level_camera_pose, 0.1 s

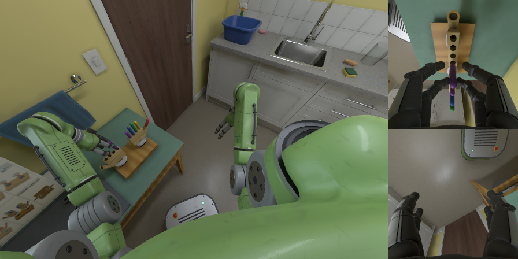R 195 587 377, 0 100 0, -93 0 -36, 126, tips 18 -74 147, 18 74 147, -18 74 147, -18 -74 147. L -419 566 273, 14 97 22, -82 -2 57, 32, tips 19 24 147, 18 -24 147, -18 -13 147, -18 13 147. Base. Camera 805, 0 84 55, 100 0 0
R549647344500600500407500464126t500500500i500500500m500500500r500500500 L395642318514597522418498557032t500500500i500500500m500500500r500500500 B500500500

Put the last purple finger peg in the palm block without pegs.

L396643318513597522418498557032m500512496r500488495
